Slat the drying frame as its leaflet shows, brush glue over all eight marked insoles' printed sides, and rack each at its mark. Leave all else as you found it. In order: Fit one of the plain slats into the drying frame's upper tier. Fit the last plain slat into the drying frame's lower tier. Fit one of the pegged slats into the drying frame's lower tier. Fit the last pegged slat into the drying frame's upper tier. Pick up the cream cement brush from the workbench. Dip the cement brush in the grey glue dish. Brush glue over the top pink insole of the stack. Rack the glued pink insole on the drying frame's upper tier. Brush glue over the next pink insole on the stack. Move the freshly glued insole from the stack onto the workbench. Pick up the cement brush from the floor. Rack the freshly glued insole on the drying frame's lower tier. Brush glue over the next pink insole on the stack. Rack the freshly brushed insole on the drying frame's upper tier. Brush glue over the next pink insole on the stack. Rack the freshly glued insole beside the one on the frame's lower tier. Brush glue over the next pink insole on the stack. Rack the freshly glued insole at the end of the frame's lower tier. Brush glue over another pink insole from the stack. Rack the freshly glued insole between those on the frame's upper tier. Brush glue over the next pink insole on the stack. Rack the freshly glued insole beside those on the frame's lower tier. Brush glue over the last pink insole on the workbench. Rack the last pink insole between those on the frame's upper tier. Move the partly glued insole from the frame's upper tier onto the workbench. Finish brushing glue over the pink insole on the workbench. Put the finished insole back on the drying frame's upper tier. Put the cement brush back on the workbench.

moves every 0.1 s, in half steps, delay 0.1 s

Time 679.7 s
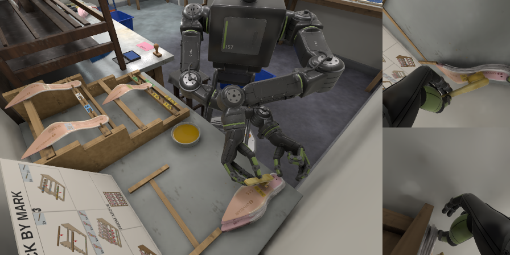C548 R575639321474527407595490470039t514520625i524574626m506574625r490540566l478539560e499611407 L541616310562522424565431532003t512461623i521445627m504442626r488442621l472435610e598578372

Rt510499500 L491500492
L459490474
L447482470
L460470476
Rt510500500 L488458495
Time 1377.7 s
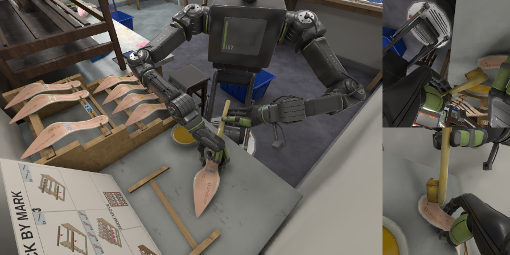C548 R514643335493588454597495475040t514522624i522576626m505578626r490540566l478539559e450596421 L528623368405516527473416452003t515459622i521443625m504440625r488439620l473436609e633605379

hold
hold
hold
hold
hold
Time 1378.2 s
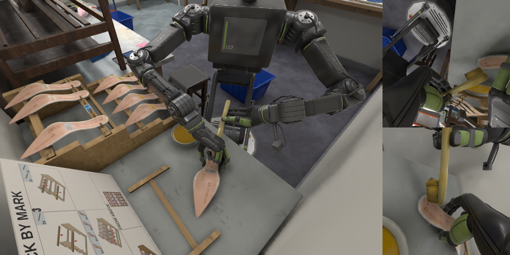C548 R514643335493588454597495475040t514522624i522576626m505578626r490540566l478539559e450596421 L528623368405516527473416452003t515459622i521443625m504440625r488439620l473436609e633605379

hold
hold
hold
hold
hold
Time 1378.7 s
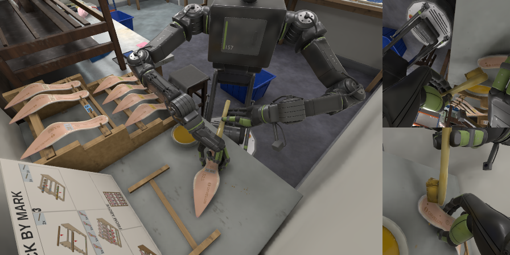C548 R514643335493588454597495475040t514522624i522576626m505578626r490540566l478539559e450596421 L528623368405516527473416452003t515459622i521443625m504440625r488439620l473436609e633605379

hold
hold
hold
hold
hold
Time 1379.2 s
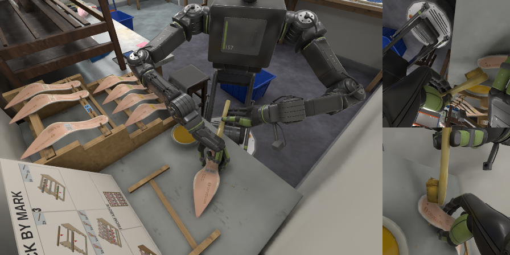C548 R514643335493588454597495475040t514522624i522576626m505578626r490540566l478539559e450596421 L528623368405516527473416452003t515459622i521443625m504440625r488439620l473436609e633605379

hold
hold
hold
hold
hold
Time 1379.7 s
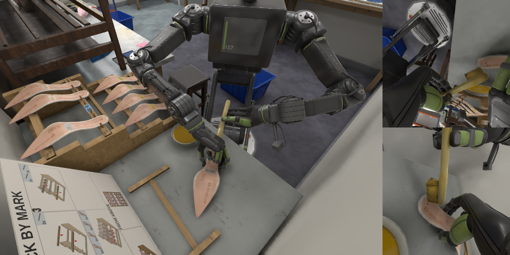C548 R514643335493588454597495475040t514522624i522576626m505578626r490540566l478539559e450596421 L528623368405516527473416452003t515459622i521443625m504440625r488439620l473436609e633605379

hold
hold
hold
hold
hold
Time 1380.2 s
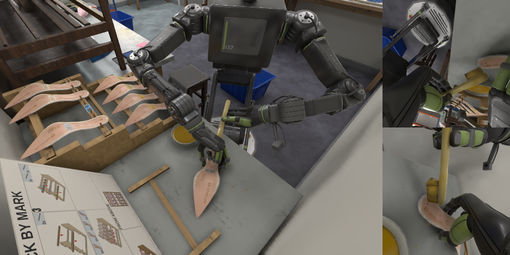C548 R514643335493588454597495475040t514522624i522576626m505578626r490540566l478539559e450596421 L528623368405516527473416452003t515459622i521443625m504440625r488439620l473436609e633605379

hold
hold
hold
hold
hold
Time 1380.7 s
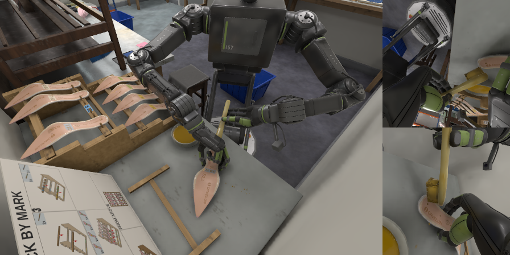C548 R514643335493588454597495475040t514522624i522576626m505578626r490540566l478539559e450596421 L528623368405516527473416452003t515459622i521443625m504440625r488439620l473436609e633605379

hold
hold
hold
hold
hold
